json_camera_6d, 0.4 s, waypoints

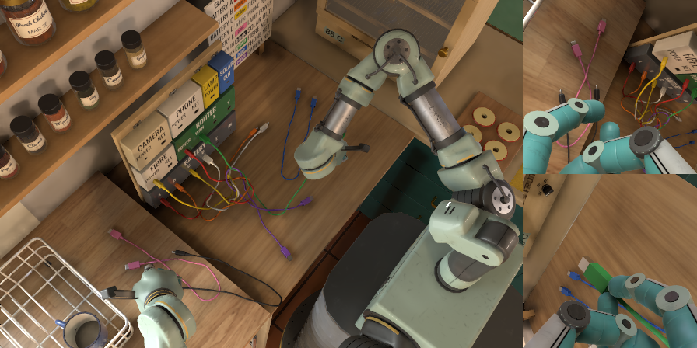R 201 -84 1355, 34 -21 92, -39 86 34, 14, tips 0 27 100, 8 3 145, -8 3 145. L -223 203 1051, -30 -18 94, -32 -91 -27, 20, tips 0 -28 100, 12 -7 146, -11 -7 146. Base. Camera 1333, 2 -45 -89
{"right": {"position": [0.201, -0.084, 1.355], "rotation": [0.856, 0.471, -0.211, -0.387, 0.857, 0.341], "gripper": 0.014, "thumb": [0.000, 0.027, 0.100], "index": [0.008, 0.003, 0.145], "middle": [-0.008, 0.003, 0.145]}, "left": {"position": [-0.223, 0.203, 1.051], "rotation": [-0.900, 0.381, -0.214, -0.319, -0.908, -0.272], "gripper": 0.020, "thumb": [0.000, -0.028, 0.100], "index": [0.012, -0.007, 0.146], "middle": [-0.011, -0.007, 0.146]}, "base": [0.000, 0.000, 0.000]}

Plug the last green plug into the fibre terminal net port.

{"right": {"position": [0.142, -0.074, 1.314], "rotation": [0.971, 0.226, -0.083, -0.193, 0.936, 0.293], "gripper": 0.000, "thumb": [0.000, 0.027, 0.100], "index": [-0.001, 0.002, 0.141], "middle": [0.001, 0.002, 0.141]}, "left": {"position": [-0.223, 0.204, 1.051], "rotation": [-0.900, 0.381, -0.214, -0.320, -0.908, -0.272], "gripper": 0.021, "thumb": [0.000, -0.029, 0.102], "index": [0.012, -0.008, 0.146], "middle": [-0.011, -0.007, 0.146]}, "base": [0.000, 0.000, 0.000]}
